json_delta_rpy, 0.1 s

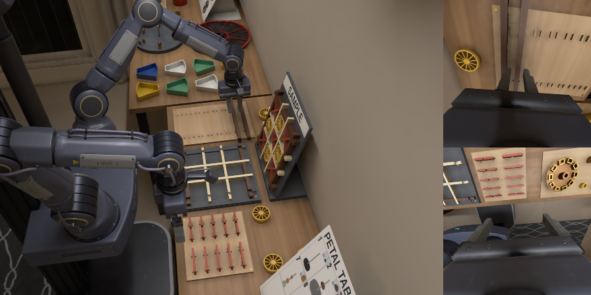R 322 -307 239, 0 0 -100, 0 -100 0, 110. L 547 283 49, 0 1 -100, -100 -1 0, 26. Base. Camera 372 -904 1073, 7 69 -72, 99 -13 -3

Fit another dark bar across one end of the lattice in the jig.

{"left": {"position": {"x": -0.6, "y": -0.3, "z": -5.9}, "rotation": {"roll": 0.0, "pitch": 0.1, "yaw": -0.3}}}
